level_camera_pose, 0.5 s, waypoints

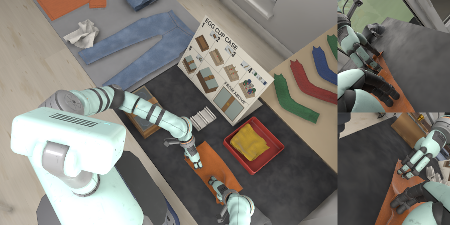R 188 1213 223, -1 100 3, -45 -3 89, 64, tips 13 0 105, 17 77 106, 3 77 105. L 95 1213 347, 2 100 -3, -62 4 79, 42, tips 12 -12 104, 18 -67 105, 3 -67 105. Base. Camera 1228, 0 90 43, 100 0 0
R547803306499600503455497589064t500500500i500500500m500500500 L524803337502600497438504579042t500500500i500500500m500500500 B500500500

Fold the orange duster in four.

R547804305499600504456496590074t500494499i500503500m500504500 L523804338502600498438503579044t500502500i500501500
